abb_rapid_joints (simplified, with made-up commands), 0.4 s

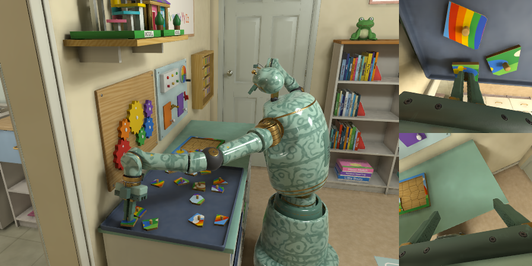R joints 100 96 -23 131 157 -132 88, 391 -397 298, 56 0 -83, 1 -100 0, 110. L joints 91 64 -44 35 81 -109 -90, 515 762 46, -2 31 -95, -100 -2 1, 9. Torso joints 129. Base. Camera -98 1433 686, 41 -85 -34, -90 -43 -1
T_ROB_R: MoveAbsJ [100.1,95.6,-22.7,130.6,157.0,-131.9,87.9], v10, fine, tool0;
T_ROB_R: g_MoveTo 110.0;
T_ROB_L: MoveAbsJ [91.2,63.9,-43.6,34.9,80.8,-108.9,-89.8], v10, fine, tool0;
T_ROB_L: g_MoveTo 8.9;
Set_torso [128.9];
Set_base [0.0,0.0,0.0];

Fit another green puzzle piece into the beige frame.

T_ROB_R: MoveAbsJ [100.1,95.6,-22.8,130.6,156.9,-131.9,87.9], v10, fine, tool0;
T_ROB_L: MoveAbsJ [79.1,75.8,-40.7,69.7,103.4,-127.0,-58.9], v400, fine, tool0;
T_ROB_L: g_MoveTo 0.2;
Set_base [0.3,-0.1,0.0];
